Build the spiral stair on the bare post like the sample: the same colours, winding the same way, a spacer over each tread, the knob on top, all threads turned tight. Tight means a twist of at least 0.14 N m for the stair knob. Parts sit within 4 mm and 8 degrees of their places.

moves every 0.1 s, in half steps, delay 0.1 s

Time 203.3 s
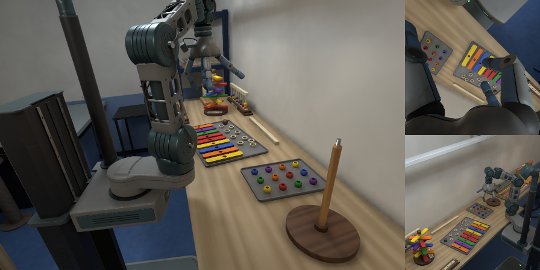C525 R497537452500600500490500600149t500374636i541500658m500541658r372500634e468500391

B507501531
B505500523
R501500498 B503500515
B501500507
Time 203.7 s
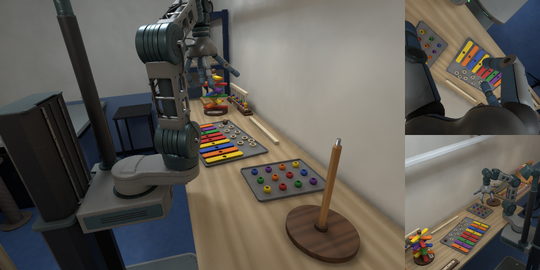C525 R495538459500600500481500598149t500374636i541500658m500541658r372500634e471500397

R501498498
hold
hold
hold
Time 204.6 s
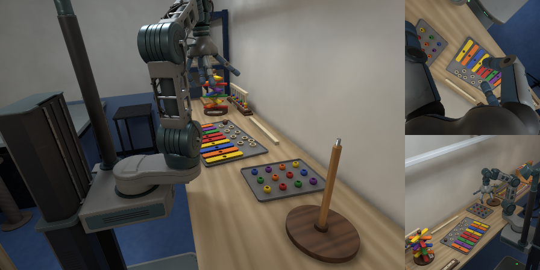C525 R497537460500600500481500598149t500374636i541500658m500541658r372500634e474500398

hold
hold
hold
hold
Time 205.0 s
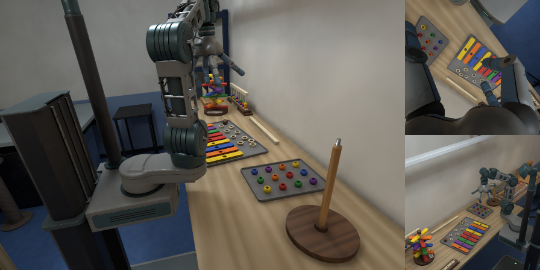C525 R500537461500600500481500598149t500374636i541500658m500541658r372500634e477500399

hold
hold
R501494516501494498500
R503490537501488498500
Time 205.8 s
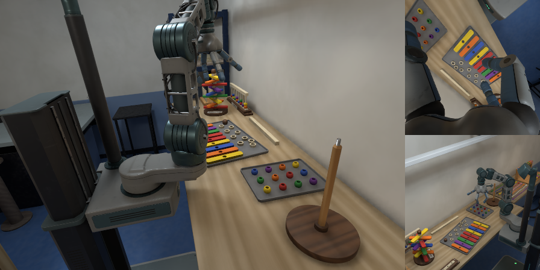C525 R501535473502600502466499594149t500374636i541500658m500541658r372500634e480500409

R504538580507462494500
R504556571508462497500
R503570559508466497500
R504572548508468497500e525518516
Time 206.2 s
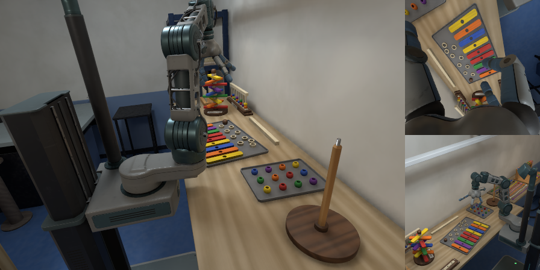C525 R502542490503600507442496581149t500374636i541500658m500541658r372500634e482501420

R504578544508470497500e542546524
R502590543509468500500
R498600546509466500500
R497602549509464500500
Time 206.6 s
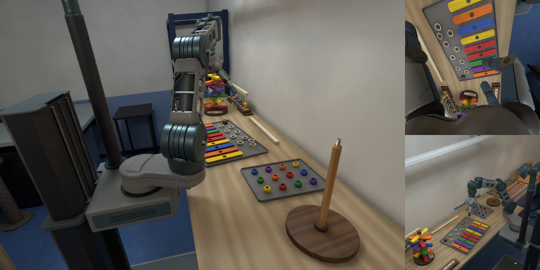C525 R503558501504599512424495565149t500374636i541500658m500541658r372500634e489510426

R497598543508468502500
R500590529505478503500
R500572513504490502500
R500550504
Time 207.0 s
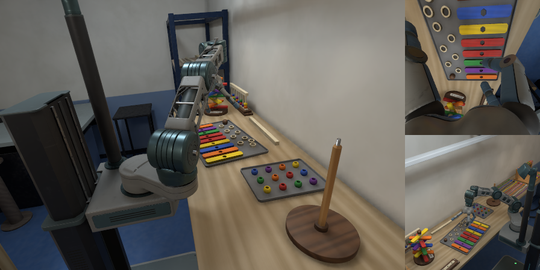C525 R502578510500599517412492547149t500374636i541500658m500541658r372500634e491529433

R500528500
R500512500
hold
hold
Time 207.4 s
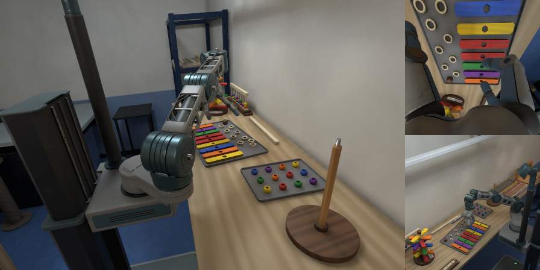C525 R502585510499598518412491546149t500374636i541500658m500541658r372500634e491536434

hold
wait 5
R498514499
R496532498
R495558496
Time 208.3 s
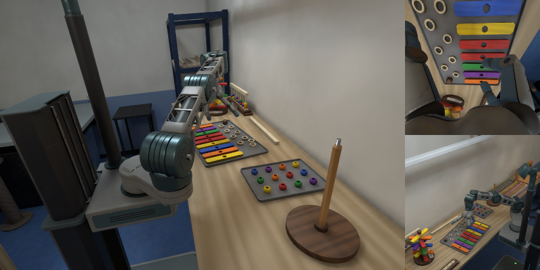C525 R502587510500598518412491546149t500374636i541500658m500541658r372500634e491537434

R494578495
R495582496
R496572498
R498550499
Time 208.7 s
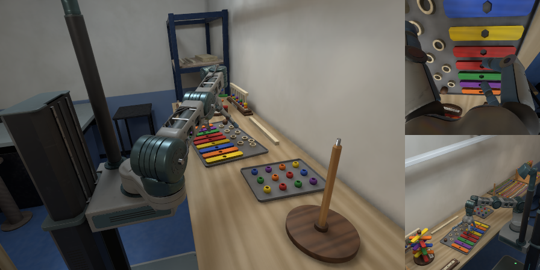C525 R501602509500598518412491546149t500374636i541500658m500541658r372500634e489551433

R500530500
R500514500
hold
hold
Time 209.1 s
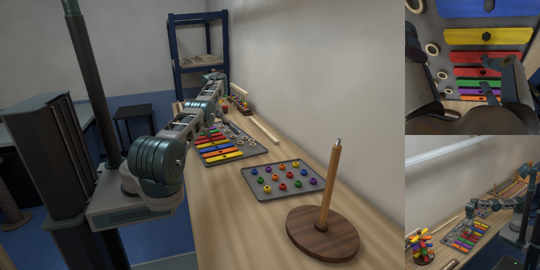C525 R501608509499598518412491546149t500374636i541500658m500541658r372500634e489559433

R500498500
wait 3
R502510501
R504522502
R502528501
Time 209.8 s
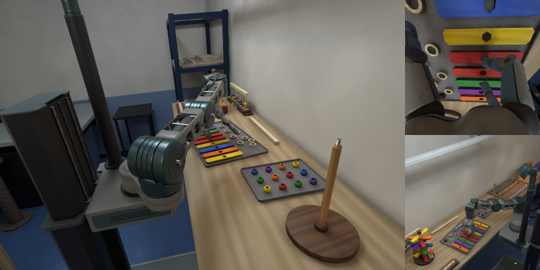C525 R501609509500598518412491546149t500374636i541500658m500541658r372500634e489560433

R501526498
R504516486
R508506473
R512500466i502500500
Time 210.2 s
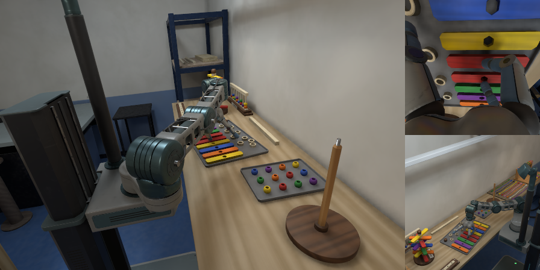C525 R502613508500598518412491546149t500374636i539500657m500541658r372500634e489564433

R510500465i504500500
R512500466i505500500
R511500468i506500500
R505500485i506500501
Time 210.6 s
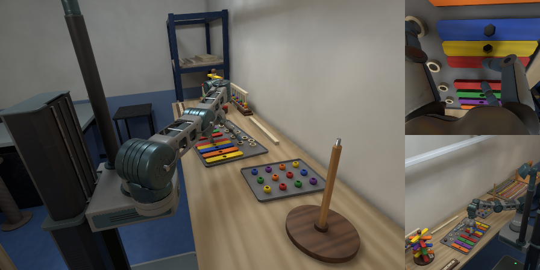C525 R504613501500598518412491546149t500374636i541500657m500541658r372500634e488564427

R498502504500498500500
R492502523i502500502
R489502532i498500502
R489500537i494500501
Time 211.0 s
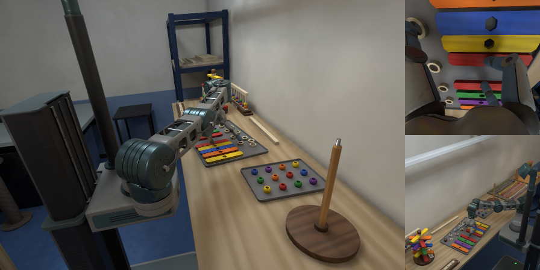C525 R504613502499598518411491545149t500374636i546500658m500541658r372500634e488564427

R490500535i489500499
R492488521i488500498
R498476504498502499500i490500496
R502472487492500498500i498500498
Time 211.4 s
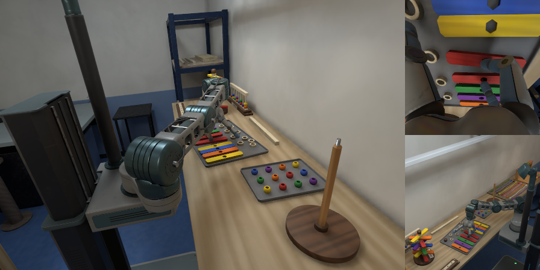C525 R502612507499598518411491545149t500374636i535500658m500541658r372500634e489563432

R504478478485500499500i505500500
R506486474480500500500i508500501
R504492473479500499500
R502498481483500499500i504500501
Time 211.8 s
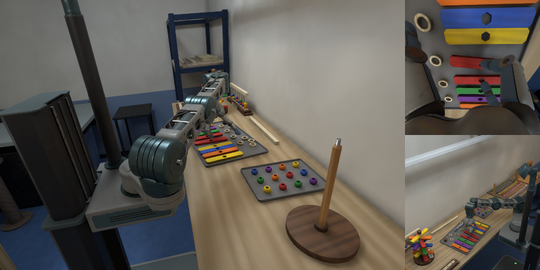C525 R503608503500600507411497546149t500374636i538500657m500541658r372500634e490555433

R501504489491500500500
R501504494496500500500
hold
hold
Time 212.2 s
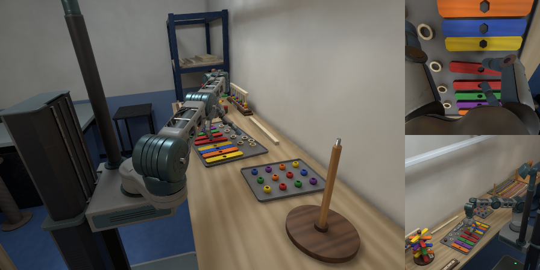C525 R503608500500600500411500546149t500374636i541500657m500541658r372500634e491552434

hold
hold
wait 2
R502506501500506500500
R503514499500510500500
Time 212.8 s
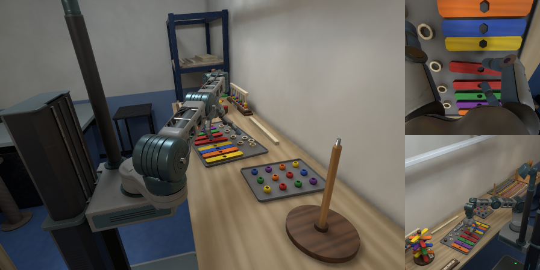C525 R503608500500600500411500546149t500374636i541500657m500541658r372500634e490552435

R503522499500512500500
R503526499500512500500
R503528499
R501524498500504500500
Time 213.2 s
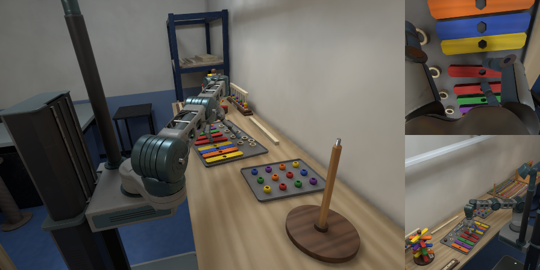C525 R504613500500600500416500554149t500374636i541500657m500541658r372500634e490556434

R500514500
hold
hold
hold
Ri491500501m500489500
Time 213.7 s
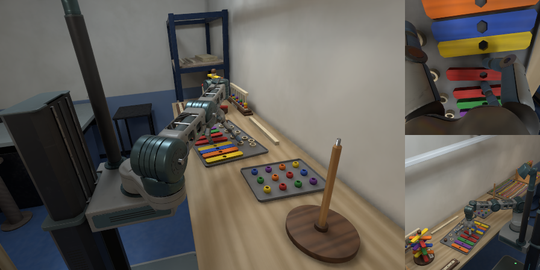C525 R504616500500600500416500555149t500374636i541500657m500541658r372500634e490560434

Ri493500502m500493502
Ri493500502m500493502
Ri493500501m500493501
Ri493500501m500493501
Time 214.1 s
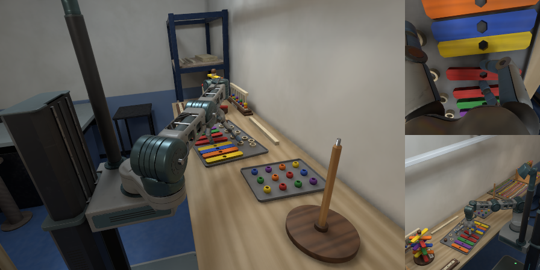C525 R504616500500600500416500555142t500374636i534500659m500534660r372500634e490560434

Ri493500501m500493501
Ri493500501m500493501
Ri493500501m500493501
R501504498500500500500
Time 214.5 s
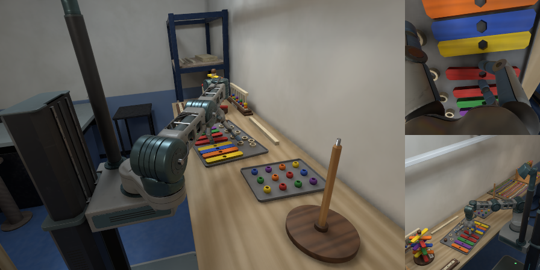C525 R504615500500600500416500555140t500374636i531500662m500532662r372500634e490559434

Ri493500501m500493501
Ri491500500m500491500
R500508500i491500499
hold
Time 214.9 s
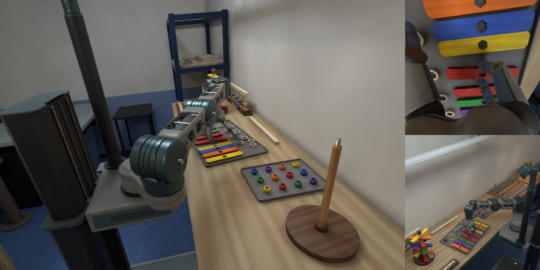C525 R504615500500600501416499555139t500374636i531500664m500532665r372500634e490558434

R500500500
R500486500
R501466498500504500500
R502448496500510500500i491500498
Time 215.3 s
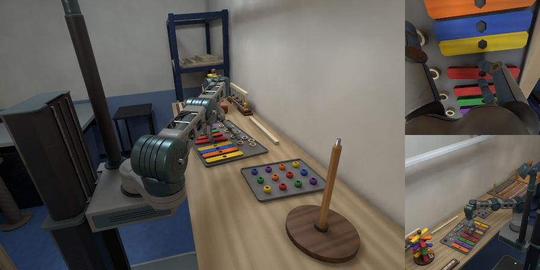C525 R504613500500600500416500555140t500374636i531500665m500532665r372500634e490557434

R503438493500520500500i491500499
R504430486498530499500m500490499
R508430475500538500500
R514438460500540500500
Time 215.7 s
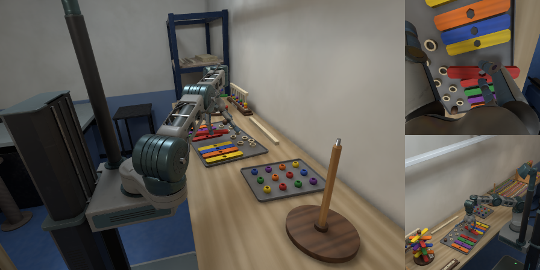C525 R504600498500600500427500568140t500374636i531500666m500532666r372500634e490545432

R525450443500540500500
R531460430500538500500
R532468422500538500500
R533470421498538499500
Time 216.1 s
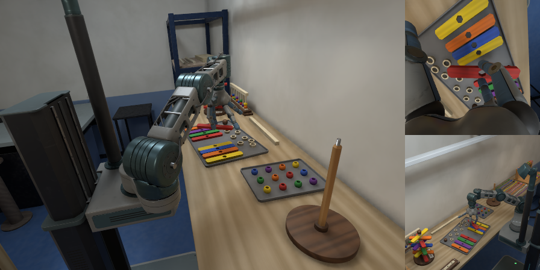C525 R510590486500600501449499586139t500374636i531500666m500532666r372500634e488535422

R533470421497538501500
R532470422499538502500
R531470422500540500500
R531470422500540500500
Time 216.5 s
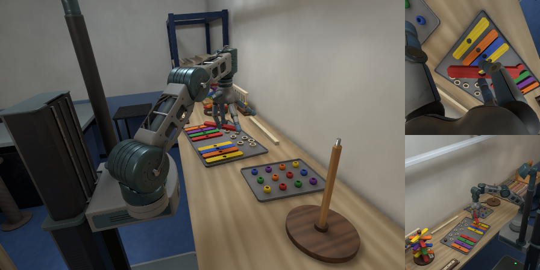C525 R516583469500600501475499597139t500374636i531500666m500532666r372500634e485528410

R531470422499538502500
R533470421499538502500e479468450
R531470422498538499500
R527468424498538499500
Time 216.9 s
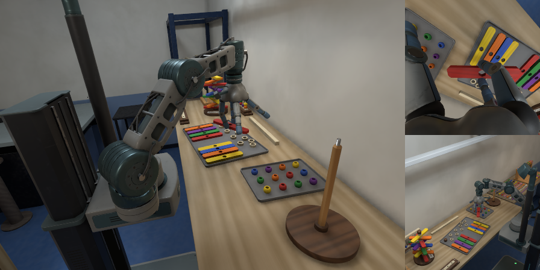C525 R523577453500600501504499600139t500374636i531500666m500532666r372500634e481521399

R529468425500540500500
R531470424500540500500
R530468423498538499500
R529468425497538501500
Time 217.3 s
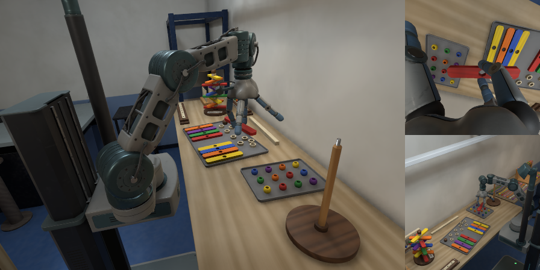C525 R529571437500600501532499595139t500374636i531500666m500532666r372500634e478515390

R528468427499538502500
R528468427500538500500
R528468427500538500500
R530466428498540499500
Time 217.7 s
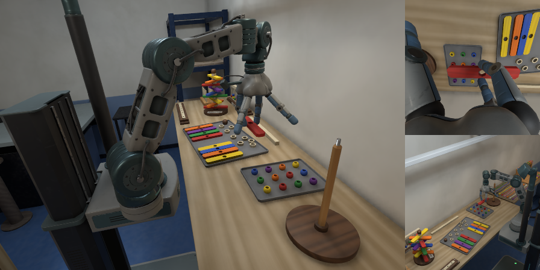C525 R535564421500600501557499582139t500374636i531500666m500532666r372500634e476508382

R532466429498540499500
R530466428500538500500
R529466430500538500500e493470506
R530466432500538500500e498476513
